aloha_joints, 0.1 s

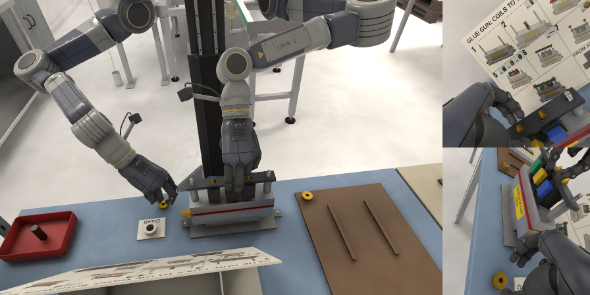R joints 63 69 -99 94 89 -51 -36, 471 -181 908, 0 0 -100, 48 88 0, 39, tips 15 20 124, 23 74 126, 6 74 125, -10 40 66, -21 39 60. L joints 18 94 -100 95 53 -71 87, 533 2 1018, 4 -4 -100, -100 1 -4, 26, tips 15 -25 124, 23 -66 125, 6 -65 125, -10 -43 56, -22 -42 51. Torso joints 630. Base. Camera 920 -44 1483, -72 5 -69, 11 99 -4
[0.306, 1.641, -1.747, 1.651, 0.931, -1.241, 1.515, 0.27, 0.015, -0.025, 0.124, 0.023, -0.066, 0.125, 0.006, -0.065, 0.125, -0.010, -0.043, 0.056, -0.022, -0.042, 0.051, 1.101, 1.204, -1.731, 1.643, 1.552, -0.890, -0.628, 0.41, 0.015, 0.020, 0.124, 0.023, 0.074, 0.126, 0.006, 0.074, 0.125, -0.010, 0.040, 0.066, -0.021, 0.039, 0.060, 0.630, 0.000, 0.000, 0.000]

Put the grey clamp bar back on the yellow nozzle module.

[0.306, 1.639, -1.748, 1.653, 0.931, -1.242, 1.517, 0.40, 0.015, -0.018, 0.124, 0.023, -0.074, 0.125, 0.006, -0.076, 0.125, -0.010, -0.041, 0.059, -0.021, -0.040, 0.053, 1.101, 1.204, -1.730, 1.644, 1.551, -0.890, -0.628, 0.41, 0.015, 0.020, 0.125, 0.023, 0.074, 0.126, 0.006, 0.074, 0.125, -0.010, 0.040, 0.067, -0.021, 0.040, 0.059, 0.630, 0.000, 0.000, 0.000]
